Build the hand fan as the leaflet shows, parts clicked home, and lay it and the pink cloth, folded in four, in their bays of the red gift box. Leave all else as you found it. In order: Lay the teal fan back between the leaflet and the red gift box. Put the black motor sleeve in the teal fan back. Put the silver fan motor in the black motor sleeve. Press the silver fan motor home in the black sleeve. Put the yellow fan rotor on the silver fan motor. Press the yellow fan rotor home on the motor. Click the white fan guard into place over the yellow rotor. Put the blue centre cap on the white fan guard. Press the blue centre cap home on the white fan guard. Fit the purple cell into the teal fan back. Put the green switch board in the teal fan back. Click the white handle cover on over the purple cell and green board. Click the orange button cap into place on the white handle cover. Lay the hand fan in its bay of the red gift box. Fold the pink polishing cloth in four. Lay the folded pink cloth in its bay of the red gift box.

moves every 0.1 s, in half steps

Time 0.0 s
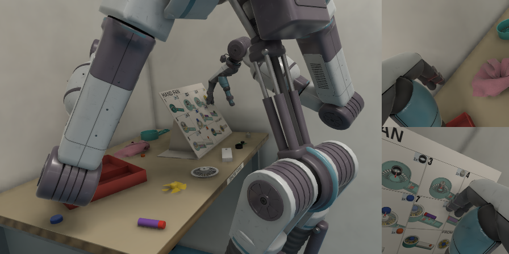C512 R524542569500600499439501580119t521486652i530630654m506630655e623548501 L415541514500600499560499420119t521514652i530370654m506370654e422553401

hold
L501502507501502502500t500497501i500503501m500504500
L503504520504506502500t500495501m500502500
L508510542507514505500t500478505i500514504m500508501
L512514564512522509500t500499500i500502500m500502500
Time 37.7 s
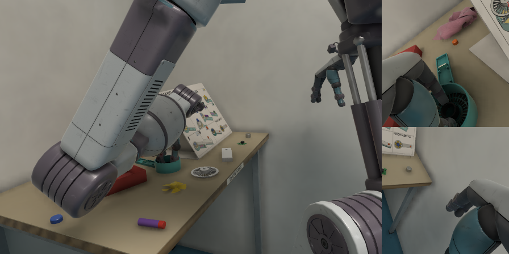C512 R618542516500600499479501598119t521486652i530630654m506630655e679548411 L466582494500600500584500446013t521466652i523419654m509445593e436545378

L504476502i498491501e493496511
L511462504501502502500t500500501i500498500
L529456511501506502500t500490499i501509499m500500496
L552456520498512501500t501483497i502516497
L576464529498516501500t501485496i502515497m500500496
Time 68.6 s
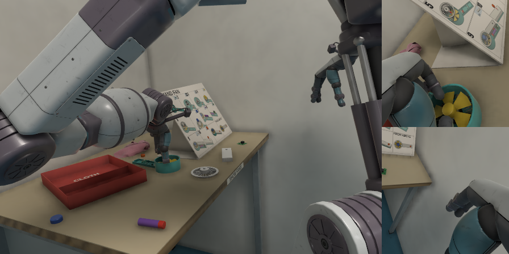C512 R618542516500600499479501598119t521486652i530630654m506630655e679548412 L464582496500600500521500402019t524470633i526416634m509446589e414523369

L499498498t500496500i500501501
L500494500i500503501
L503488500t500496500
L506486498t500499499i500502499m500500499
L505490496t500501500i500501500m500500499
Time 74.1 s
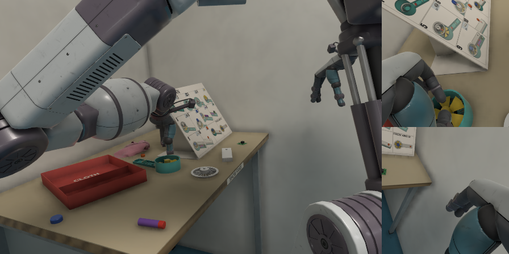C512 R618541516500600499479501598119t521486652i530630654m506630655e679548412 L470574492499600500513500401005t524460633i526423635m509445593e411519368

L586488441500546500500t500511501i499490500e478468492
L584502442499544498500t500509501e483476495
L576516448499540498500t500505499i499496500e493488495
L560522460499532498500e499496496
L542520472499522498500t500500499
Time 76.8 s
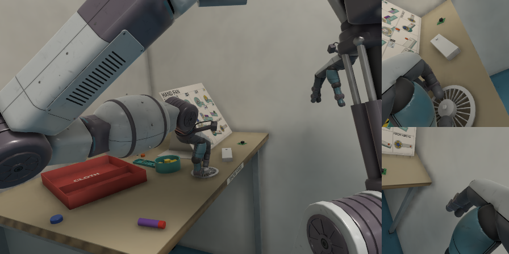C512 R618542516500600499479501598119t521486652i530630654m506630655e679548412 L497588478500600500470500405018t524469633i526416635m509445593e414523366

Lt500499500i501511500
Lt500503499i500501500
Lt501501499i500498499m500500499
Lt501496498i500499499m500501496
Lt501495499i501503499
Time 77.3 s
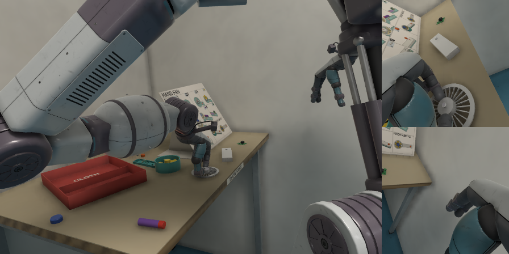C512 R618542516500600499479501598119t521486652i530630654m506630655e679548412 L497588478500600500470500405014t524467632i526420634m509446591e414523366

Lm500500496
Lt500495499i501506499m500500496
L500496500t500497500i500504500m500500496
L500490500t500496499i500504499m500500496
L495478504500496500500t500497499i500504499m500500496
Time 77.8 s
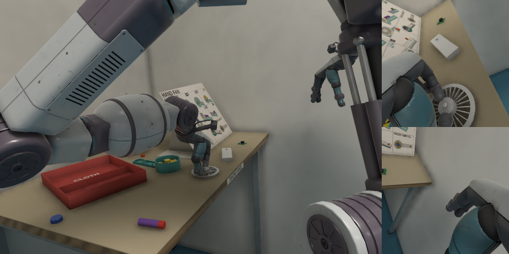C512 R618542516500600499479501598119t521486652i530630654m506630655e679548412 L497587478500600500470500405011t524465633i526421635m509446584e414523366

L486464508500490500500t500499499i500502499m500500496
L471454518500482500500m500499497
L457446529500470500500m500499499
L440448540500460500500m500499501
L427454547500450500500i500503499m500500501
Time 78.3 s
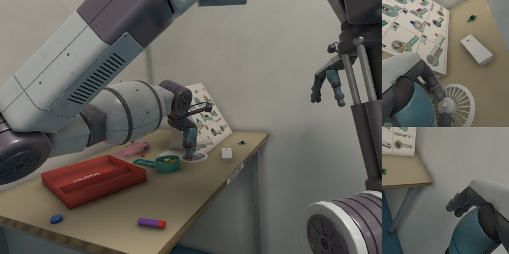C512 R618541516500600499479501598119t521486652i530630654m506630655e679548412 L487575485500600500494500400012t524465633i526421635m509445581e413522367

L420466553500444500500t500498499i501504499m500500499
L418480554500442500500t500497499i501505498e523530526
L423494550500446503500t500496499m500499498
L432504543500454503500i501506498
L448508534500464503500t501495498
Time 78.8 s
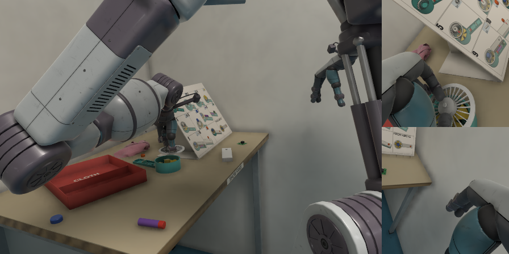C512 R618542516500600499479501598119t521486652i530630654m506630655e679548412 L468572497501600500538500407012t524465633i526422634m509444579e418529372

L464508523501476502500t501493498i501507498
L481508512501486502500
Lt501494498i501506498
Lt500496499i500504499
Lt500497499i500503499m500500501
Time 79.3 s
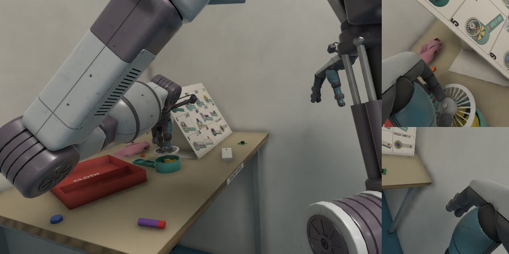C512 R618541516500600499479501598119t521486652i530630654m506630655e679548412 L464573499500600500546500411012t524465634i526422635m509444579e421532374

Lm500501501
Lm500501502
L500502497
L501504492
L500508484
L502512480
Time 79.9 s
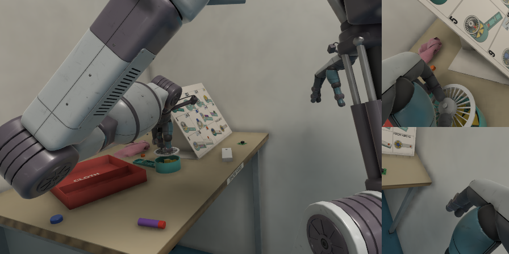C512 R618542516500600499479501598119t521486652i530630654m506630655e679548412 L464574497500600500546500411011t524465634i526422635m509445581e421532373

L502518483
L501520489
L501520494
L499516498
L500512500
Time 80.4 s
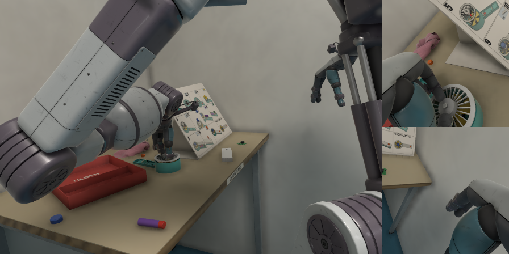C512 R618542516500600499479501598119t521486652i530630654m506630655e679548412 L465578495500600500546500411011t524465634i526422635m509445581e421532369

hold
L500502500
hold
hold
L500504500
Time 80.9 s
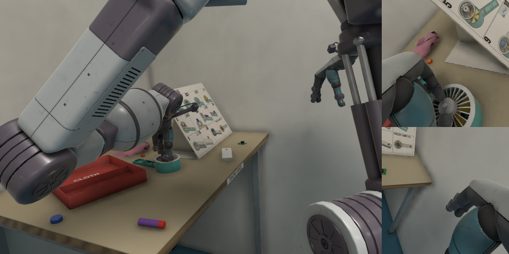C512 R618542516500600499479501598119t521486652i530630654m506630655e679548412 L465579495500600500546500411011t524465634i526421635m509445581e422532369

L500506500
L500510500
L500516500t501496499i501504499
L500522500i501505499m500500499
L500528500t501495499
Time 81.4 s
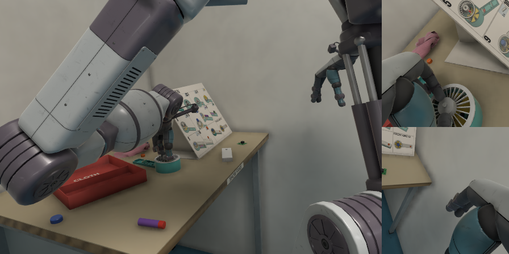C512 R618541515500600499479501598119t521486652i530630654m506630655e679548412 L464579495500600501546501411011t524465633i526422634m509445581e422533369

L500534500t501494499i501506499m500499498
L500538500497500500500t501494498
L500540500t501493499i501507499
L500542500
hold
hold
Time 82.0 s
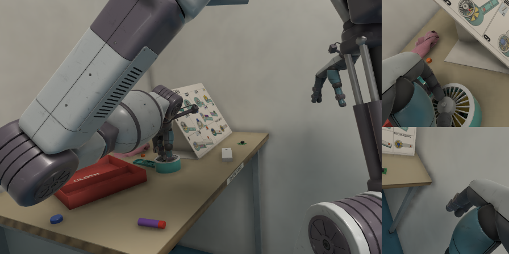C512 R618542515500600499479501598119t521486652i530630654m506630655e679548411 L465580495500600501546501411011t524464632i526421633m509444579e422533369

L498520501t501491498i501510498e500500503
L498502501t501493499i501508499e495496507
L501500502t500498499i500503499e497496505
L501500502t500500499i500500499
Lt500501499i500499499
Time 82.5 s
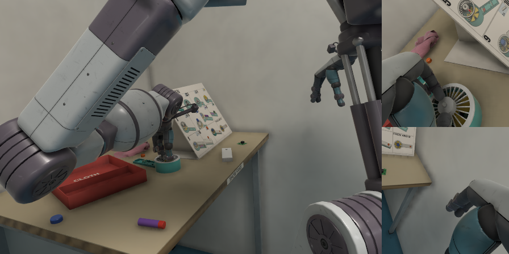C512 R618541516500600499479501598119t521486652i530630654m506630655e679548412 L465580495500600500546500411012t524465632i526420634m509444579e421532370

Lt500502499i500499499
Lt500502500i500499500
Lt500504500i500497500
hold
Li499497500m500501503
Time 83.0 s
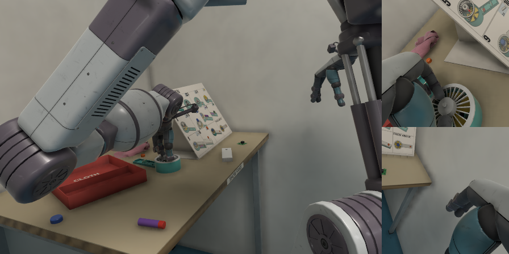C512 R618541516500600499479501598119t521486652i530630654m506630655e679548412 L465580495500600500546500411018t524469632i526417633m509444579e421532370

Lt500501501i499497501m500501507
L499500498m500500507
L499494498i500498501m500500508
L498484497m500501506
L490476487500498500500m500501505
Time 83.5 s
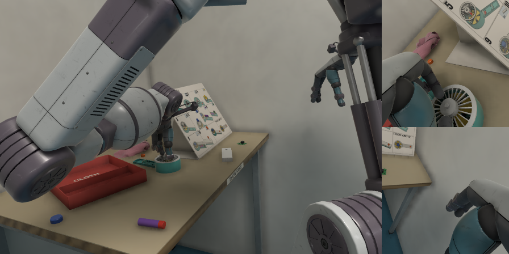C512 R618541516500600499479501598119t521486652i530630654m506630655e679548412 L464577495500600500546500411020t524470633i526414635m509446591e421531370

L478472472t500502501i499498501
L462476448500496500500
L448480431500494500500m500500501
L436488418500492500500
L432492413499492498500e446396415
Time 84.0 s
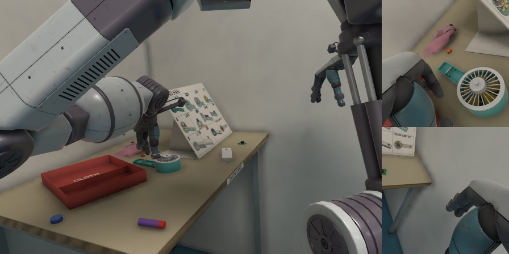C512 R618541516499600499479501598119t521486652i530630654m506630655e679548412 L454572482500600501549501413022t524472634i525412636m509446593e412518356

L437496420497492500500e449392425
L444496429498494501500e456392441
L451498437498494501500e455384456
L457498445500494500500e464392470
L464496454e476412476
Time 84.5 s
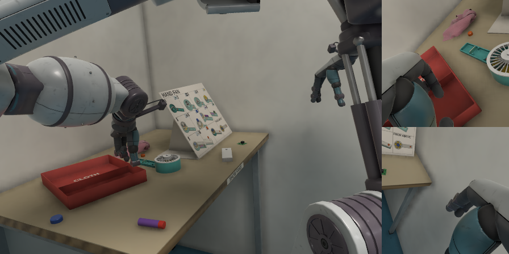C512 R618541516499600499479501598119t521486652i530630654m506630655e679548412 L439571463500600501555501416023t524472634i525412636m509446593e401490342

L467500458497496500500e498456461
L465498456498496501500e521494440
L457500445500494500500e552528404
L450502433500494500500e573542382
L438504421500492500500e576526380
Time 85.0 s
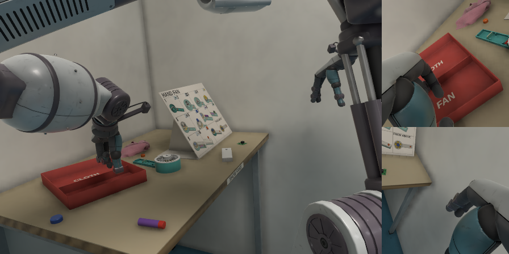C512 R618541516499600499479501598119t521486652i530630654m506630655e679548411 L429571449501600500558500419023t524472634i525412636m509446593e408488322

L432506413500492503500e568496389
L430506410500492503500
L430506410498492501500
L431512412498490501500
L432514416500492500500e574500426
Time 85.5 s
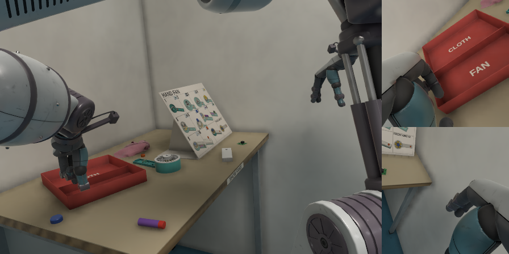C512 R618542516499600499479501598119t521486652i530630654m506630655e679548411 L411572427500600500564500423023t524472634i525412636m509446593e425485297

L440520423500492500500e570510437
L448524434500494500500e567522450
L460520450500496503500e552522466
L473518465498496501500e535518480
L485508481e514502489
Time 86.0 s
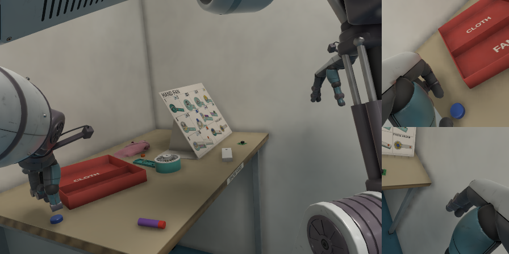C512 R618541516500600499479501598119t521486652i530630654m506630655e679548412 L401577413500600500567500426023t524472634i525412636m509446593e439488286

L494506492
hold
hold
hold
L498506504
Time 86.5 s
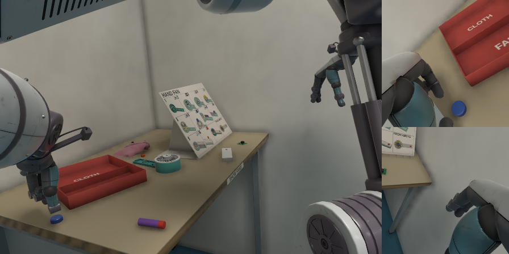C512 R618542516500600499479501598119t521486652i530630654m506630655e679548412 L400577413500600499567500426023t524472634i525412636m509446593e439488285

L499514508
L497526515501500502500
L496534518
L497538515
L497538510
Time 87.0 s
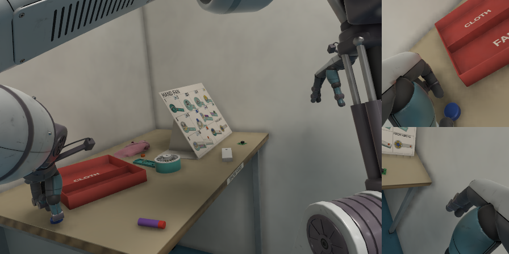C512 R618542516500600499479501598119t521486652i530630654m506630655e679548412 L399585416499600500567500426023t524472634i525412636m509446593e439494289

L501534504
L500526500
L500516500
L500510500
hold
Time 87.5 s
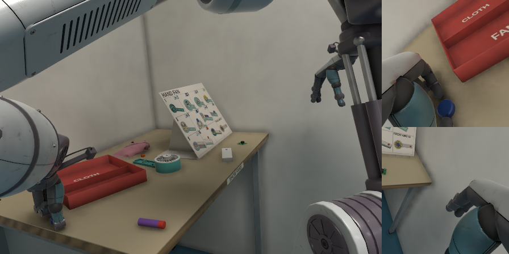C512 R618541516500600499479501598119t521486652i530630654m506630655e679548412 L399589416499600500567501426022t524472633i525412635m509446593e439497290

hold
L502504499t501500500
L502502499t501498500i500501501
Lt501494500i501505501
Lt500491500i501508500
Lt499490500i501511500
Lt500492500i501511500
